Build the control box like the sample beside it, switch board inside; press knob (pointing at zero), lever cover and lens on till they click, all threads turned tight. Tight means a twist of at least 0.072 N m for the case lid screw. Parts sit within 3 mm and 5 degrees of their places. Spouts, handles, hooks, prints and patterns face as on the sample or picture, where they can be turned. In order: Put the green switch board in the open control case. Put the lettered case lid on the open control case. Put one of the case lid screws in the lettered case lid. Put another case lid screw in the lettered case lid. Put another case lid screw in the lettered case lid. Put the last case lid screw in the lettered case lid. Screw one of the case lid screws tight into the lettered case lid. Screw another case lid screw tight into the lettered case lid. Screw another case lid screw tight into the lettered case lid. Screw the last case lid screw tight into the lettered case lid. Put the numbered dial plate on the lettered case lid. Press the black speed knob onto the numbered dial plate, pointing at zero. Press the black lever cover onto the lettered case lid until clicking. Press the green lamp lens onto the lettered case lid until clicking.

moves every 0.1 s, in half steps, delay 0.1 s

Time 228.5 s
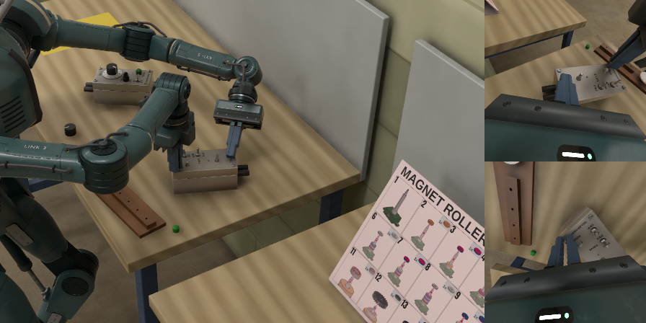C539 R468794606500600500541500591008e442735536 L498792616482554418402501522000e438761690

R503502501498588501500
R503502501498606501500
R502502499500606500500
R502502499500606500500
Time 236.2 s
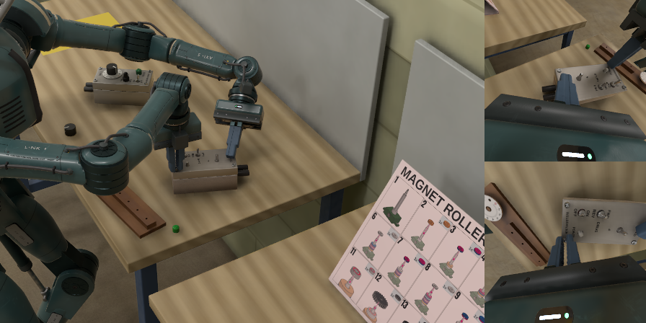C539 R468794606500600499595500531008e442736536 L498792616482554418402501522000e438761690

R502502499500612500500
R500502500498612501500
R500502500498612501500
R500502500500612500500
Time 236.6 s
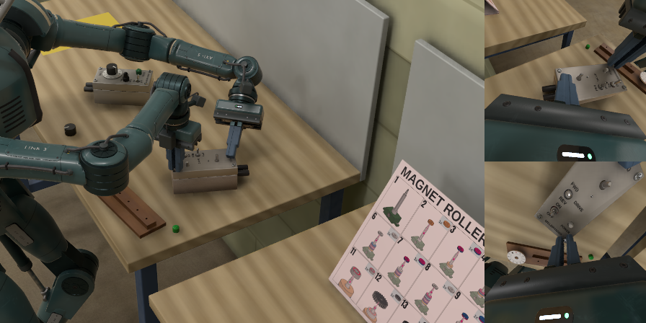C539 R468794606500600500581500442008e441736536 L498792616482554418402501522000e438761690

R500502500500612500500
R500502500500612500500
R500502500498612501500
R500502500498612501500
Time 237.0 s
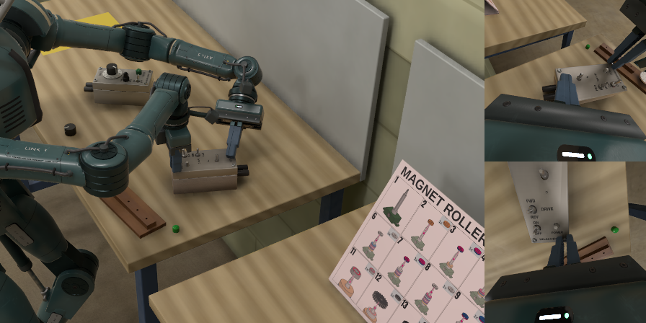C539 R468794606500600500522500402008e441737535 L498792616482554418402501522000e438761690

R501502502498612501500
R501502502500612500500
R503502501500612500500
R502502499498612501500
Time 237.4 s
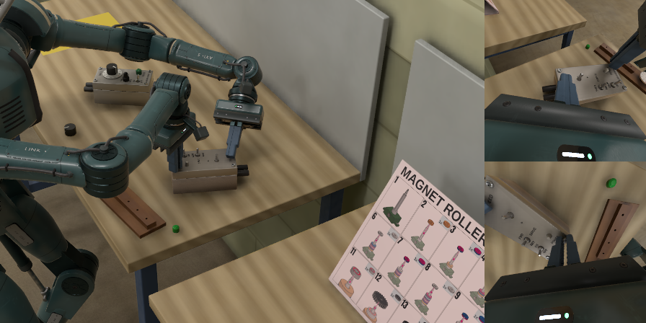C539 R468794606500600500434500425008e441737536 L498792616482554418402501522000e438761690

R502502499498612501500
R502502499498612501500
R503502501500606500506
R503502501500566500500
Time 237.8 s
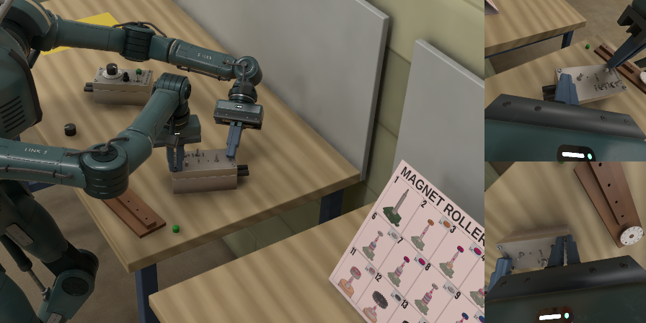C539 R468794606499600500401500487008e441738536 L498792616482554418402501522000e438761690

R502502499500524500500
hold
hold
hold
R503500501500454500500
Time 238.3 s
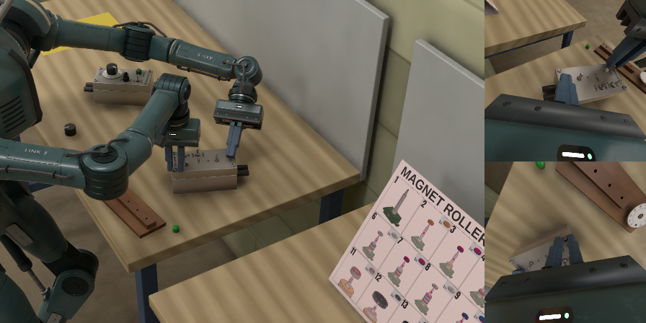C539 R468794606500600500400500507014e441738535 L498792616482554418402501522000e438761690

R503500501500408500500
R501502502500390500500
R501502502500388500500
R500502500500388500500
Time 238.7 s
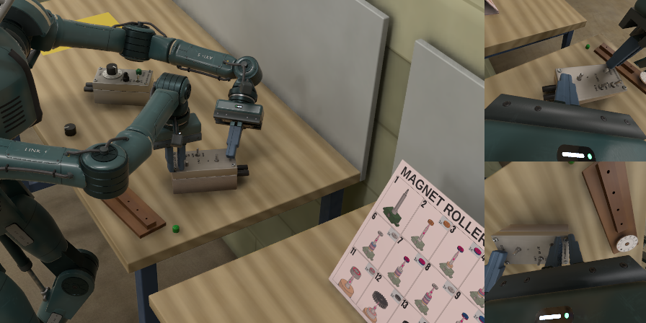C539 R468794606500600500416500446014e441738536 L498792616482554418402501522000e438761690

R502502499501388502500
R502502499501388502500
R503500501500388500500
R503500501500386500500
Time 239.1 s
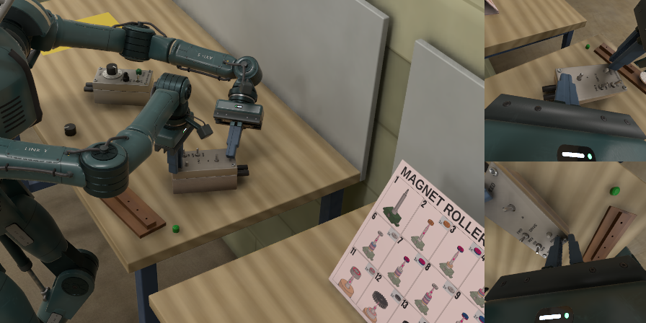C539 R468794606499600500473500404014e441737536 L498792616482554418402501522000e438761690

R503502501500388500500
R502502499503388501500
R500500500503388501500
R501500502501388502500
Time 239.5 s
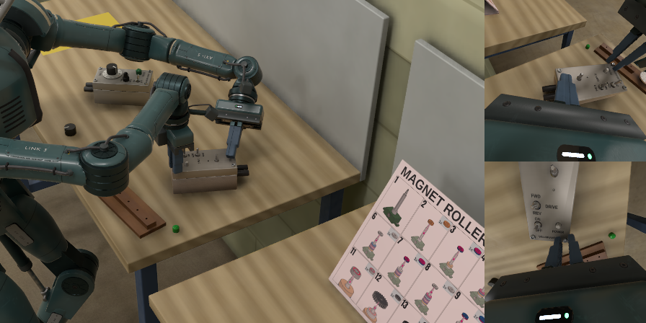C539 R468794606500600500553500416014e441737536 L498792616482554418402501522000e438761690

R501502502500388500500
R503502501500388500500
R502500499500388500500
R502500499501388502500
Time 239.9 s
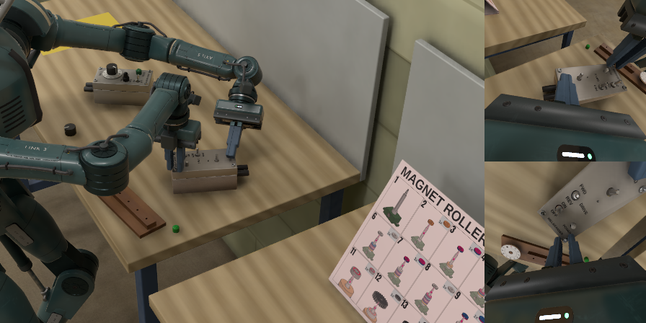C539 R468794606500600500598500483014e441736536 L498792616482554418402501522000e438761690

R502502499501388502500
R502502499501388502500
R501502502501388502500
R503502501502388499500
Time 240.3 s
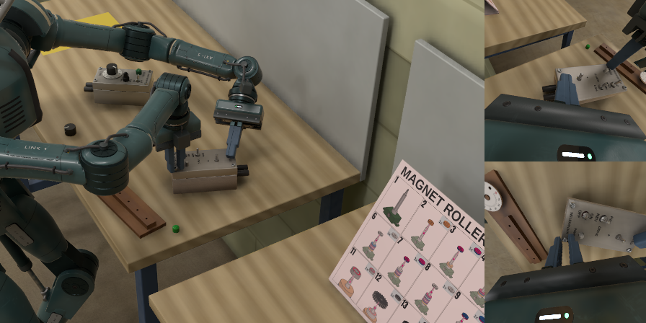C539 R468794606499600500572501569014e442736536 L498792616482554418402501522000e438761690

R503502501502388499500
R502500499500388500500
R500500500501388502500
R500502500501388502500
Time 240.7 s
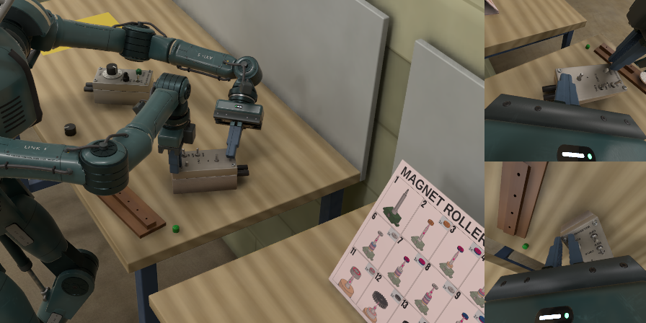C539 R468794606500600500508500600014e442736536 L498792616482554418402501522000e438761690

R502502499500388500500
R503502501500388500500
R501502502500396500500
R501502502500434500500
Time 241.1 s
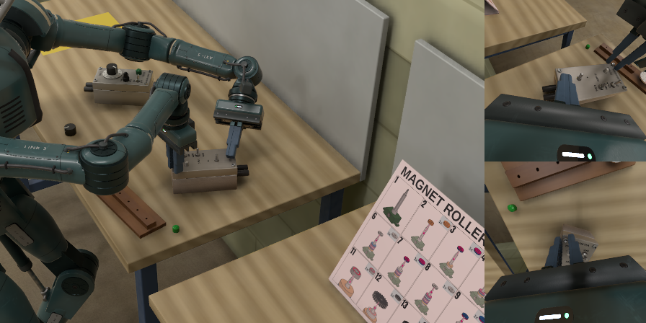C539 R468794606500600500425500566014e442735536 L498792616482554418402501522000e438761690

R502500499500476500500
hold
R502502499500500500496
hold
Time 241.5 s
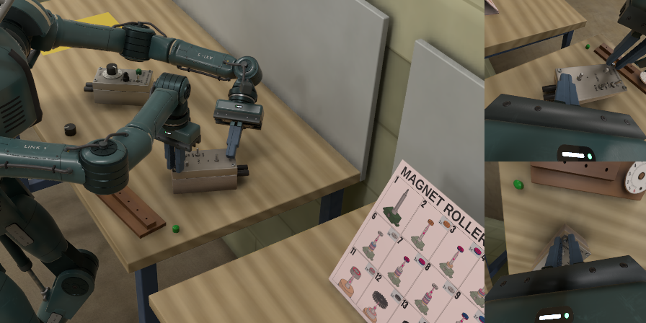C539 R468794606500600500413500550014e442735536 L498792616482554418402501522000e438761690

R503502501500500500497
hold
hold
hold
R503502501500546500500
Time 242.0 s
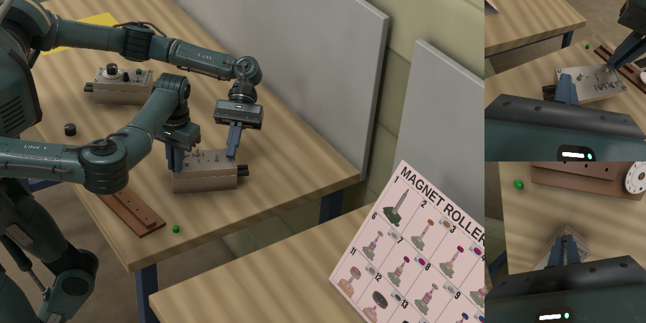C539 R468794606500600500413500550008e442735536 L498792616482554418402501522000e438761690

R503502501500592500500
R503502501500610500500
R503502501500612500500
R503502501500614500500
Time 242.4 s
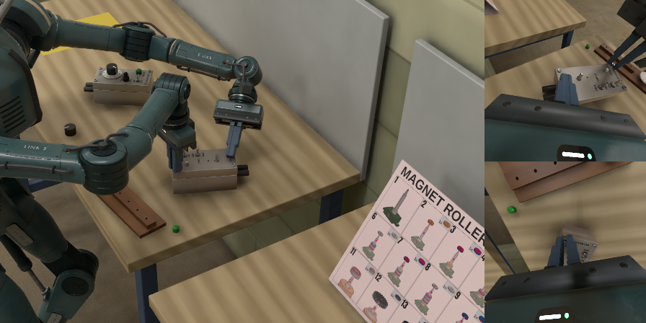C539 R468794606500600500460500592008e441736536 L498792616482554418402501522000e438761690

R503502501498612501500
R503502501498612501500
R503502501500612500500
R502502499499612498500
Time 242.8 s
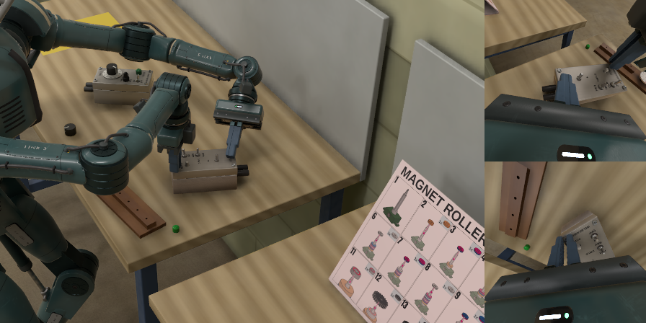C539 R468794606499600499541501591008e441736536 L498792616482554418402501522000e438761690

R502502499499612498500
R502502499500612500500
R502502499500612500500
R502502499498612501500
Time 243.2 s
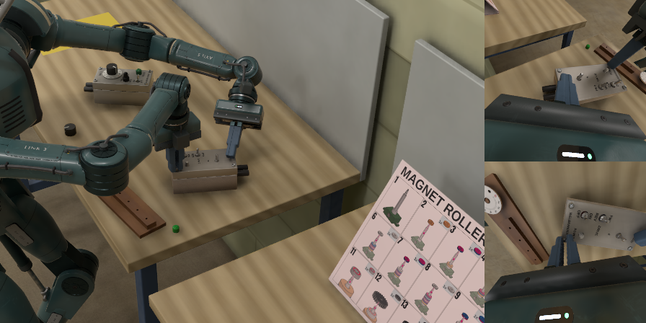C539 R468794606500600500591500540008e441736536 L498792616482554418402501522000e438761690

R501502502498612501500
R501502502500612500500
R501502502500612500500
R500502500500612500500
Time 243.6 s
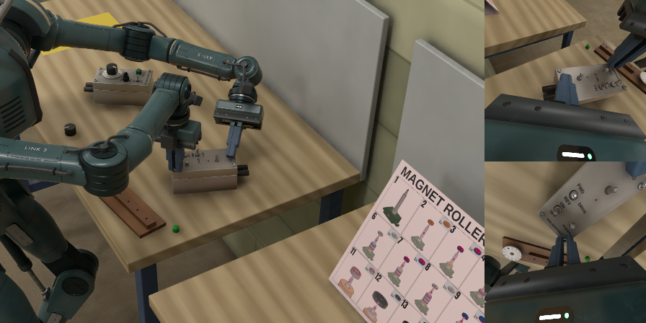C539 R468794606500600500591500459008e441737536 L498792616482554418402501522000e438761690

R500502500498612501500
R500502500498612501500
R500502500498612501500e500496500
R501502502500612500500
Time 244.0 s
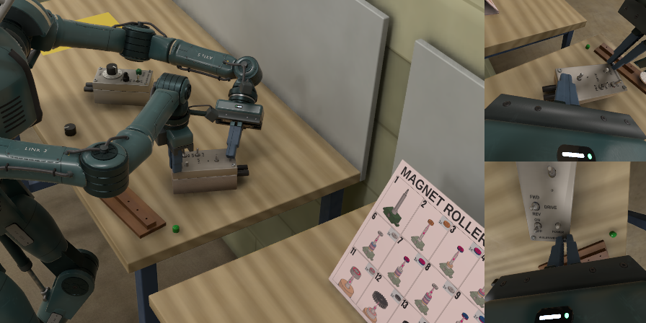C539 R468794606500600500522500402008e441737536 L498792616482554418402501522000e438761690

R503502501500612500500
R503502501498612501500
R502502499498612501500
R503502501500612500500
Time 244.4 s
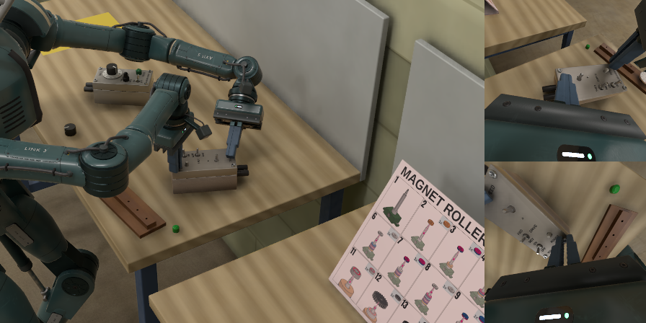C539 R468794606500600500442500418008e441737536 L498792616482554418402501522000e438761690

R503502501500612500500
R503502501498612501500
R503502501498606501505
R503502501499566498500
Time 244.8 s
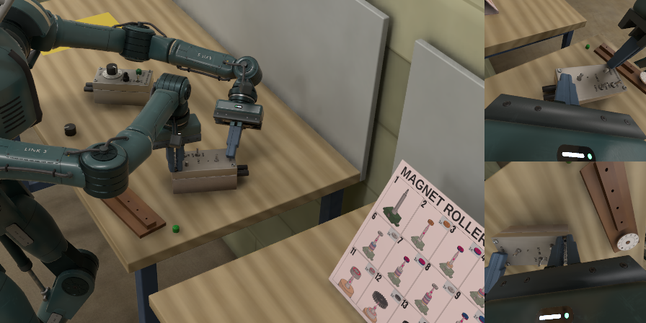C539 R468794606499600500403499477008e441738536 L498792616482554418402501522000e438761690

R502502499500524500500
hold
hold
hold
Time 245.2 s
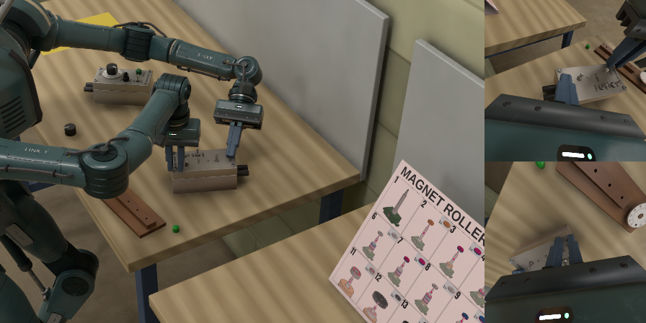C539 R468794606500600500400500507013e441738536 L498792616482554418402501522000e438761690

R503502501500454500500
R503502501500408500500
R501500502500388500500
R500500500500388500500
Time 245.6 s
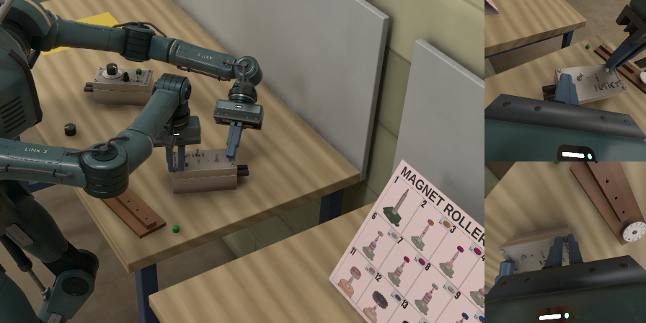C539 R468794606500600500403500474013e441738536 L498792616482554418402501522000e438761690

R500502500500388500500
R502502499501388502500
R503500501501388502500
R503500501503388501500
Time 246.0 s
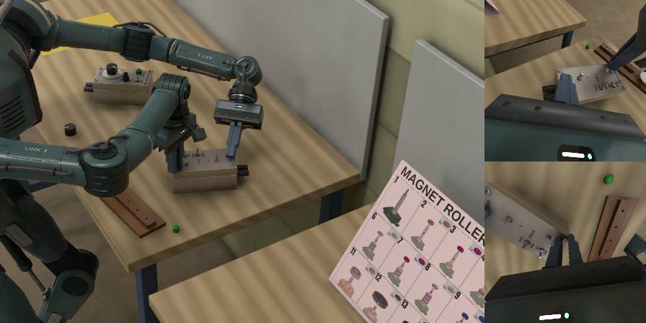C539 R468794606499600499464499407013e441737536 L498792616482554418402501522000e438761690

R503502501502388499500
R502502499500388500500
R500500500500388500500
R501500502501388502500
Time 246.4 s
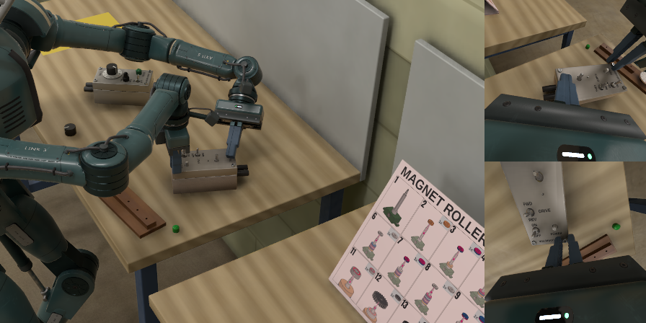C539 R468794606500600500535500406013e441737536 L498792616482554418402501522000e438761690

R503502501501388502500
R502502499501388502500
R502502499502388499500
R502502499502388499500
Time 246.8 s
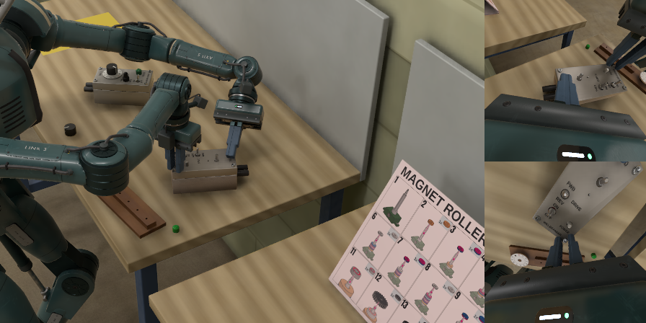C539 R468794606499600500593500463013e442736536 L498792616482554418402501522000e438761690

R503502501500388500500
R501500502501388502500
R500500500501388502500
R502502499500388500500
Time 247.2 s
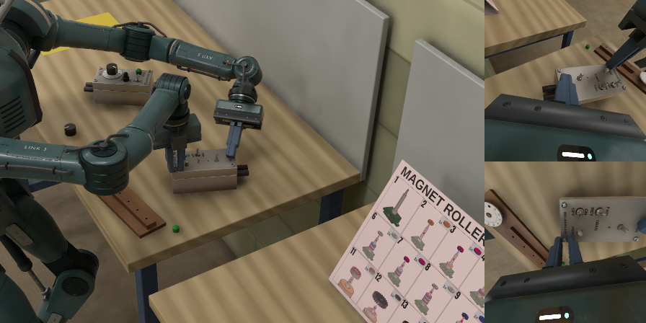C539 R468794606500600500585500553013e441736536 L498792616482554418402501522000e438761690

R503502501500388500500
R501502502501388502500
R500502500501388502500
R502502499500388500500
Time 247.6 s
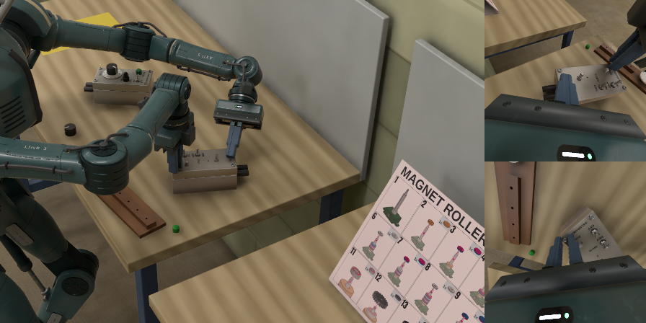C539 R468794606500600500528500596013e442736536 L498792616482554418402501522000e438761690

R502500499500388500500
R503500501500388500500
R503502501501388502500
R503502501501396502500
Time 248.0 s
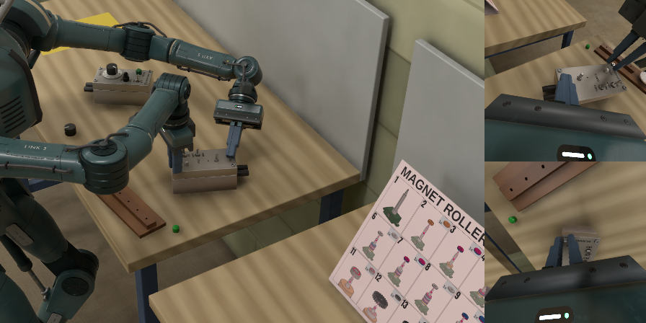C539 R468794606500600499448500585013e442735536 L498792616482554418402501522000e438761690

R500502500500434500500
R500500500500476500500
hold
R503502501500500500496
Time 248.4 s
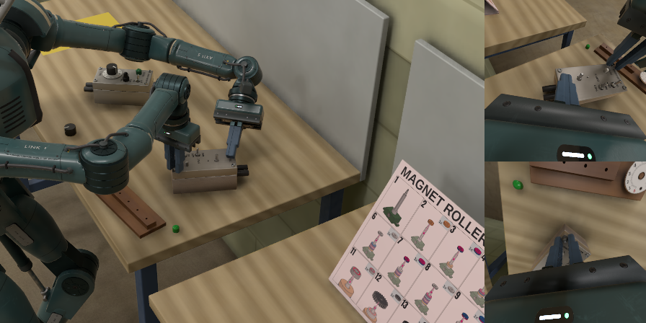C539 R468794606500600499413500550013e442735536 L498792616482554418402501522000e438761690

R503502501
hold
R502502499500500500497
hold
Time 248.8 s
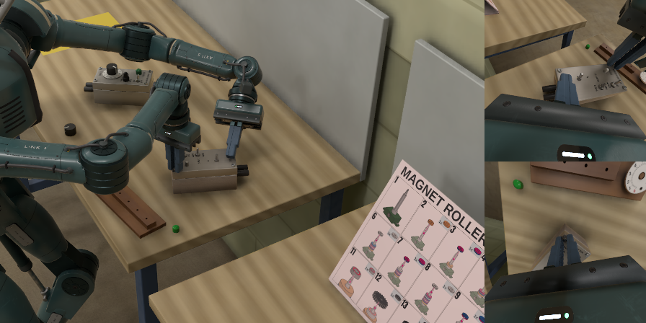C539 R468794606500600499413500550009e442735536 L498792616482554418402501522000e438761690

hold
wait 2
R502502499500546500500
R502502499500594500500
R503502501500612500500
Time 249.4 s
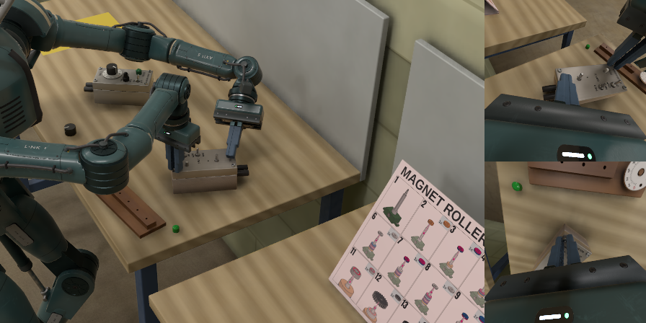C539 R468794606500600500420500560008e442735536 L498792616482554418402501522000e438761690

R503502501500612500500
R503502501498612501500
R503502501498612501500
R503502501500612500500
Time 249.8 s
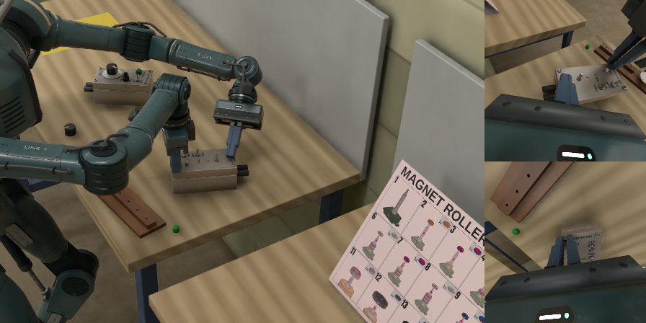C539 R468794606500600500491500600008e442736536 L498792616482554418402501522000e438761690

R502502499499612498500
R502502499499612498500
R503502501500612500500
R503502501500612500500
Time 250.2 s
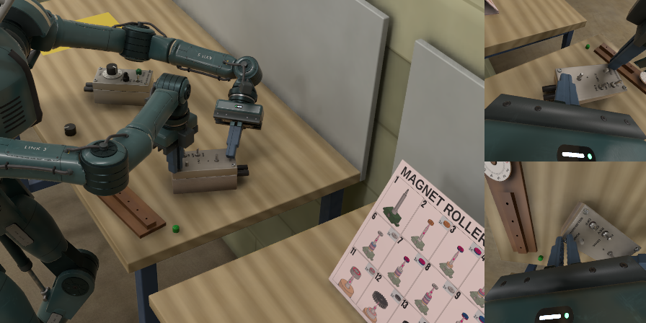C539 R468794606500600500567500574008e441736536 L498792616482554418402501522000e438761690

R503502501498612501500
R503502501498612501500
R503502501500612500500
R503502501499612498500
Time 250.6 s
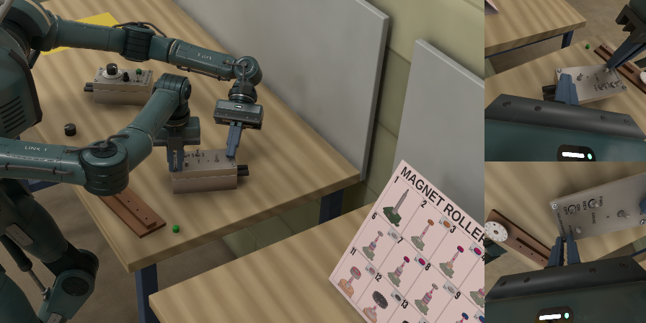C539 R468794606499600500600501500008e441737536 L498792616482554418402501522000e438761690

R503502501499612498500
R503502501500612500500
R503502501500612500500
R503502501498612501500
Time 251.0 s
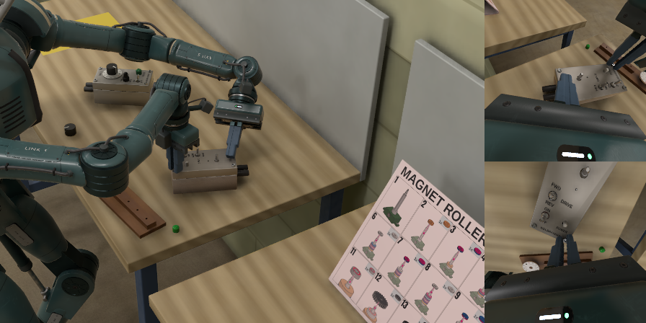C539 R468795606500600500567500426008e441737536 L498792616482554418402501522000e438761690

R503500501497612499500
R503500501499612498500
R503502501499612498500
R502502499500612500500
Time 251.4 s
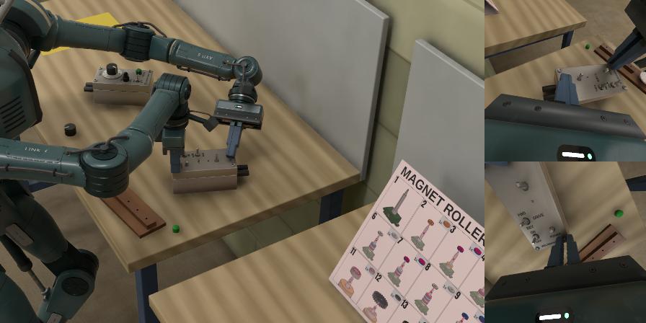C539 R468795606500600500480500402008e441738536 L498792616482554418402501522000e438761690

R502500499500612500500e501496502
R502500499498612501500
R501502502498612501500
R501500502500612500500
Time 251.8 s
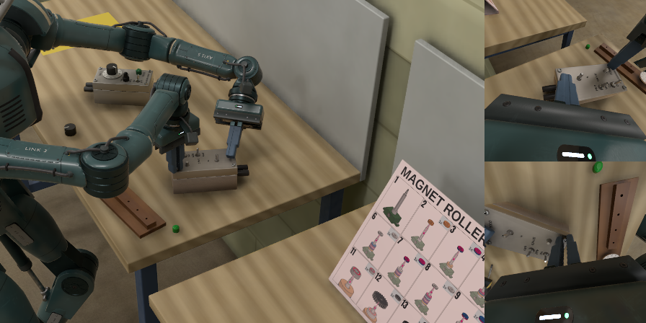C539 R468795606500600500420500440008e441737536 L498792616482554418402501522000e438760689

R501500502500606500505
R502500499500566500500
R502500499498524501500
hold
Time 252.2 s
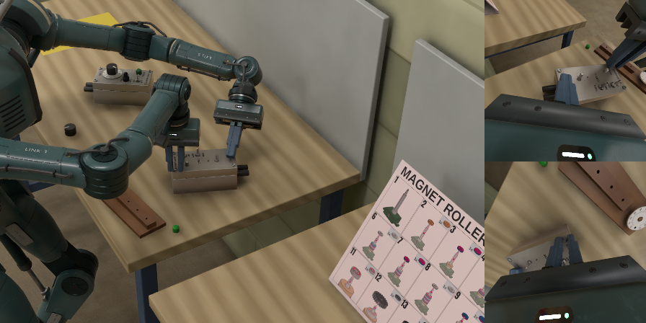C539 R468794606500600500400500505013e441738536 L498792616482554418402501522000e438760689

R501502502500500500500
hold
hold
R502502499500454500500
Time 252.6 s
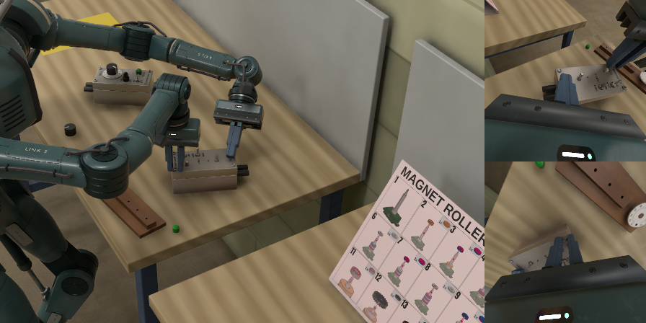C539 R468795606500600500400500507013e441738536 L498792616482554418402501522000e438760689

R502502499500408500500
R502500499501388502500
R501500502501388502500
R501502502500388500500
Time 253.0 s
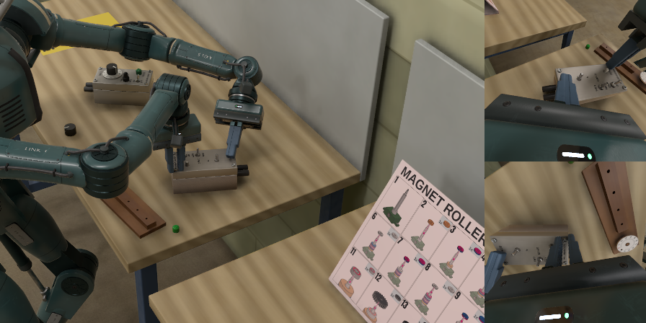C539 R468795606500600500411500455013e441738536 L498792616482554418402501522000e438760689

R503502501500388500500
R502502499502388499500
R502502499503388501500
R502502499501386502500
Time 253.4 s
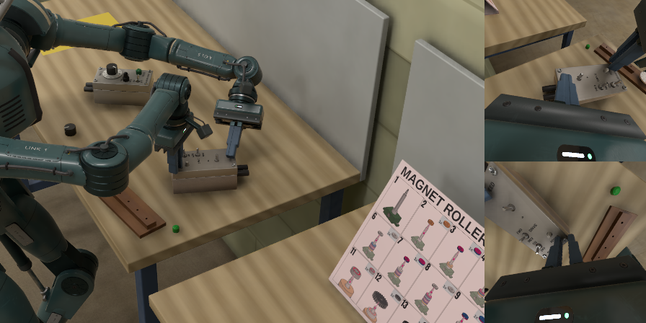C539 R468795606500600500483500401013e441737536 L498792616482554418402501522000e438760689

R503500501500388500500
R501500502500388500500
R501500502500388500500
R502502499501388502500
